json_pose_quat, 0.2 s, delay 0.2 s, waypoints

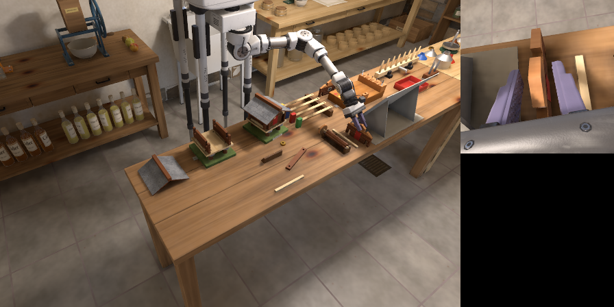R 860 335 904, 71 7 -70, 9 -100 0, 33. Base. Camera 1518 -877 1873, -61 39 -69, 54 84 0
{"arm": {"position": [0.860, 0.335, 0.904], "rotation": [0.019, -0.922, -0.040, -0.384], "gripper": 0.033}, "base": [0.000, 0.000, 0.000]}

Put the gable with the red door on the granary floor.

{"arm": {"position": [0.860, 0.334, 0.905], "gripper": 0.000}}
